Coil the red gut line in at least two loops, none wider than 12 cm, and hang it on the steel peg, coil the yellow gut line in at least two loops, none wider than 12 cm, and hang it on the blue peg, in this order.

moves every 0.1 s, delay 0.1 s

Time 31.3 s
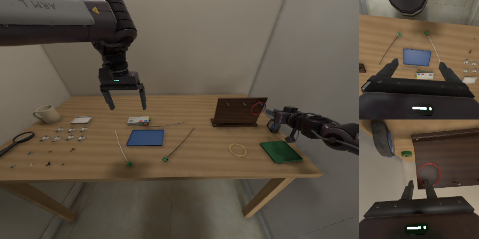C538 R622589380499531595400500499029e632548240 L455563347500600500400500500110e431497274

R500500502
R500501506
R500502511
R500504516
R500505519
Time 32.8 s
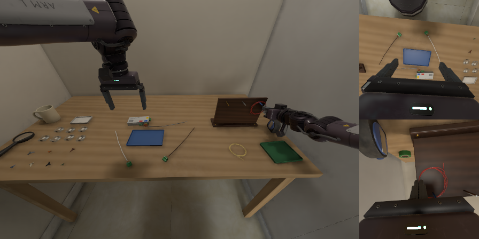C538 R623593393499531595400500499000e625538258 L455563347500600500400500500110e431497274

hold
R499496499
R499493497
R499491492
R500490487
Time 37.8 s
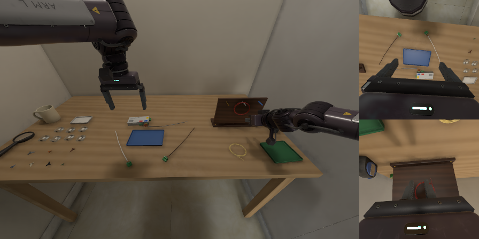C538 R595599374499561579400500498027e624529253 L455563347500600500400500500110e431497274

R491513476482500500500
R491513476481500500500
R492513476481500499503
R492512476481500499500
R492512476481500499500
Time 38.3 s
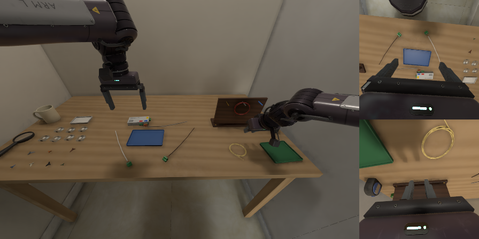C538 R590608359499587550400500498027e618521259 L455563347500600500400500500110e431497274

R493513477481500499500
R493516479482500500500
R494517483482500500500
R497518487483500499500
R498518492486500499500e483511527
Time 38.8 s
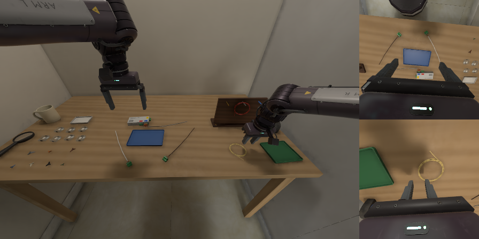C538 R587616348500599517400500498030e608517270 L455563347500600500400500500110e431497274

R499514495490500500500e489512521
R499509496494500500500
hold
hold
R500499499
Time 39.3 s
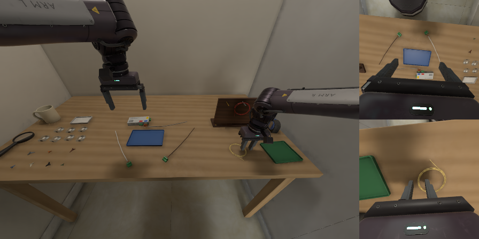C538 R586623346500600500400500498030e603521278 L455563347500600500400500500110e431497273

hold
hold
hold
R500499500
hold
hold
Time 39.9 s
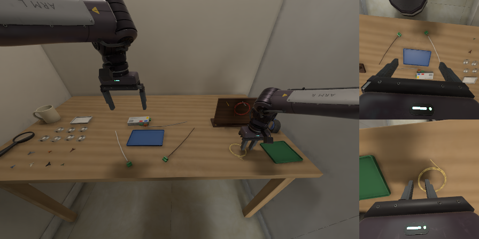C538 R587623346500600500400500498030e603521278 L455563347500600500400500500110e431497274

hold
R499501500
R499503500
R499504500
R499504501
R499504501
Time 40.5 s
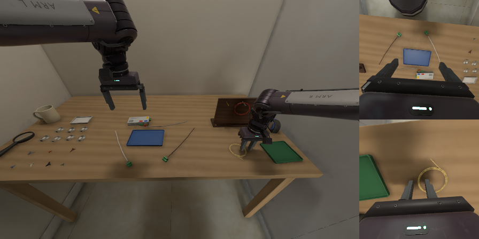C538 R587625346500600500400500498030e603521279 L455563347500600500400500500110e431497274

R499504499
R499504499
R499504499
R499499499
hold
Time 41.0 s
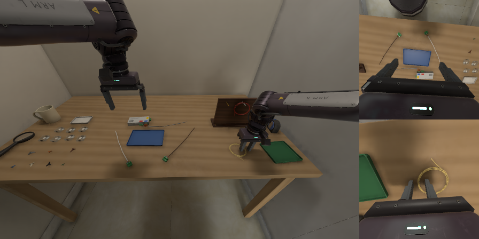C538 R587627347500600500400500498030e603523280 L455563347500600500400500500110e431497274

hold
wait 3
R499499499500500500470
hold
hold
hold
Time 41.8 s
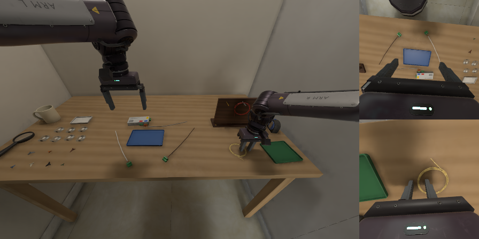C538 R586627347500600500400500498030e603522280 L455563347500600500400500500110e431497274

hold
hold
R500498499
R500495499
R500490499
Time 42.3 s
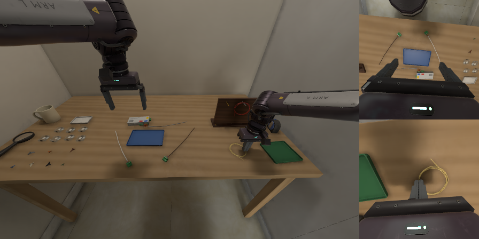C538 R586627347500600500400500498000e603522280 L455563347500600500400500500110e431497274

R499484498
R499479498
R499480499
R499485499e498499501
R500492499
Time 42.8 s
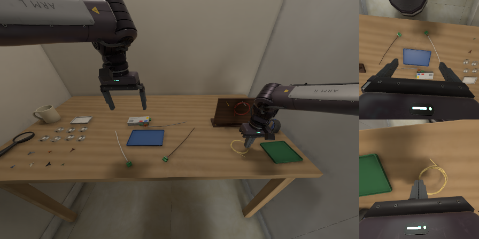C538 R586619347500600500400500498000e602519278 L455563347500600500400500500110e431497274

R500498499
hold
hold
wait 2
R501497501502500500500
R503495503504500500500
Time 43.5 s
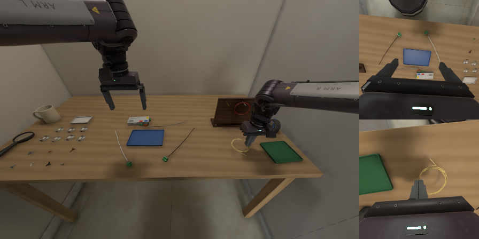C538 R586617347500600500400500498000e603519277 L455563347500600500400500500110e431497274

R506491506508500500500
R509487508512500500500
R512484511515500500500
R514482513517500501500
R515482513518500501500
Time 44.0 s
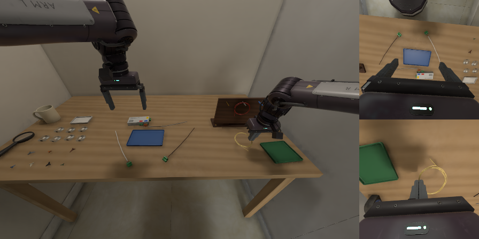C538 R592611352500598521400500498000e610518269 L455563347500600500400500500110e431497274

R514481513518500500500
R514480514518500500500
R514480514518500500500
R513481513518500500500
R513481513518500501500
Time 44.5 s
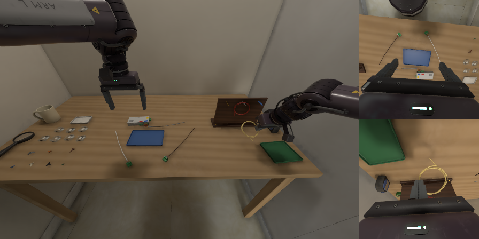C538 R600601360499585553400500498000e621524254 L455563347500600500400500500110e431497274

R515483513518500501500
R516486513518500500500
R516489514518500500500
R516491514518500501500
R517492514518500501500
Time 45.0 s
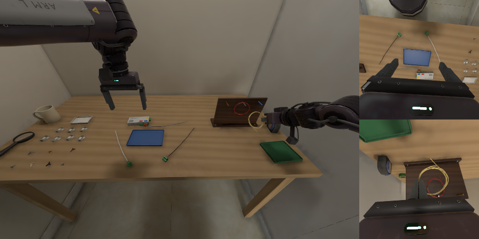C538 R609593368499563578400500498000e630539243 L455563347500600500400500500110e431497274

R517493513518500500500
R517493513518501500500
R517493512518501501500
R515493510516500500500
R513493508514500500500
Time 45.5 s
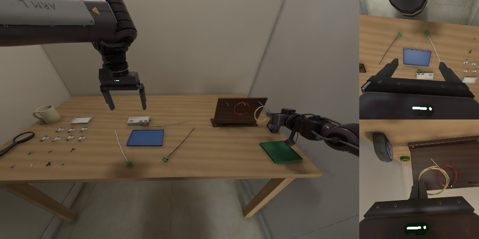C538 R617590375499537593400500499000e632554236 L455563347500600500400500500110e431497274

R508494505511500500500
R505496502507500500500
R502497500
hold
hold
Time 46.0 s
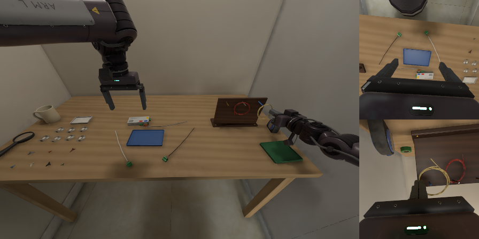C538 R622589379499521598400500499000e632552238 L455563347500600500400500500110e431497274

hold
hold
R499498498
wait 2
R499498500
R499498504
R499498509
R499498514
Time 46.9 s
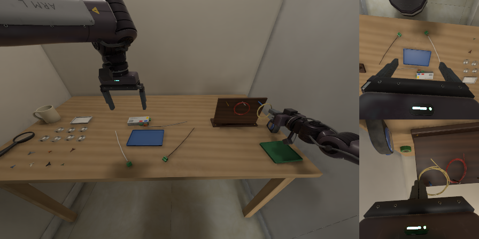C538 R622589380499521598400500499000e632550240 L455563347500600500400500500110e431497274

R498498517
R498499518
R499501515
R499504510
R499506505
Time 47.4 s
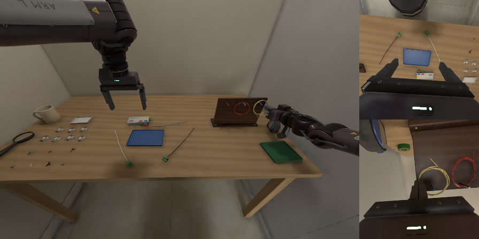C538 R622589389499521598400500499000e628541252 L455563347500600500400500500110e431497274

R499506501500500500524
R499504499
R499503499
hold
hold
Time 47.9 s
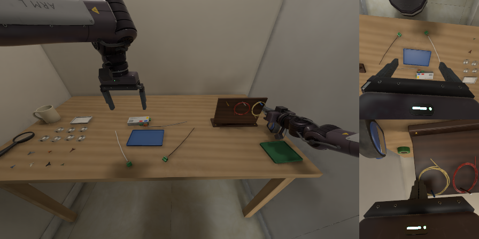C538 R622592391499521598400500499000e626541256 L455563347500600500400500500110e431497274

hold
hold
hold
hold
R499498495
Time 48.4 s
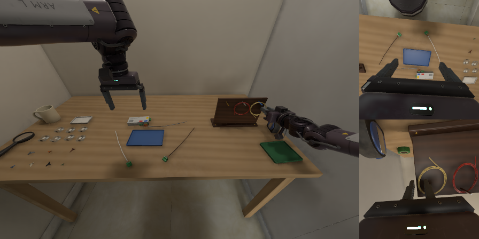C538 R622593391499521598400500499024e626541256 L455563347500600500400500500110e431497274

R500497491501500500511
R500495484
R501493478500500500540
R501491472500500500540
R501490469500500500540
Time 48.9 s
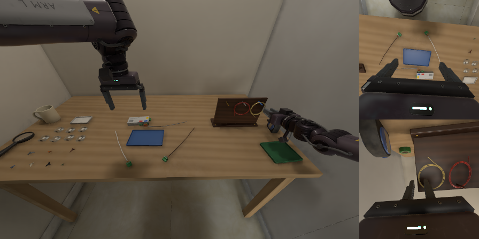C538 R622591385499521598400500499024e629543248 L455563347500600500400500500110e431497274

R499489470500500500540e507560456
R497488472500500500540e498565463
R499489472500500500540e492551472
R499487472500499500534
R500487472
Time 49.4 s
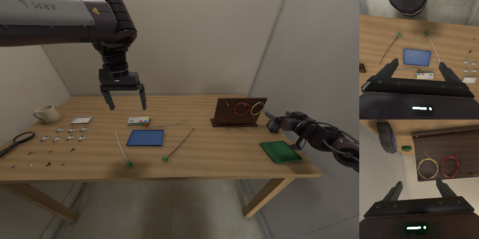C538 R622586370499520598400500499090e630573226 L455563347500600500400500500110e431497274

R501490477
R500493485
R499496493
hold
R499499499
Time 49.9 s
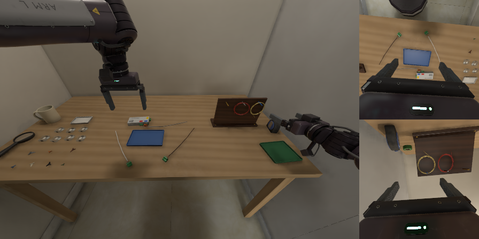C538 R622582360498521598400500498110e627583218 L455564347500600500400500500110e431497274

hold
hold
hold
hold
hold
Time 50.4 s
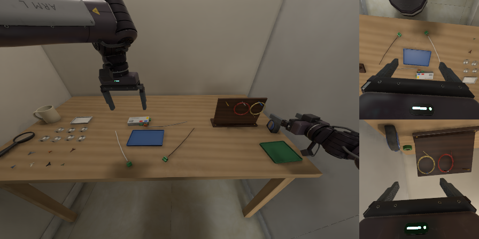C538 R622582360498521598400500498110e627583217 L455564347500600500400500500110e431497274

hold
hold
hold
hold
hold
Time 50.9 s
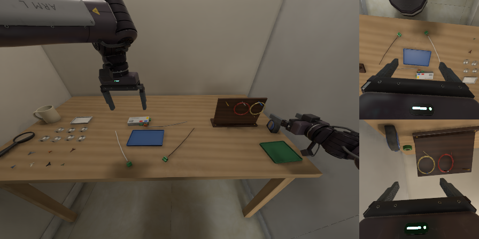C538 R622582360498521598400500498110e627582217 L455564347500600500400500500110e431497274

hold
hold
hold
hold
hold
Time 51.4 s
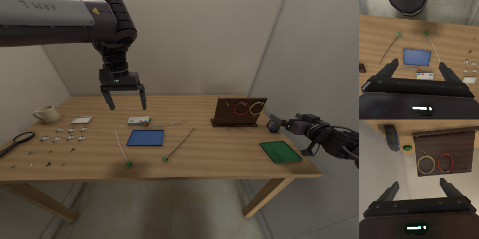C538 R622582360498521598400500498110e627582218 L455564347500600500400500500110e431497274

done
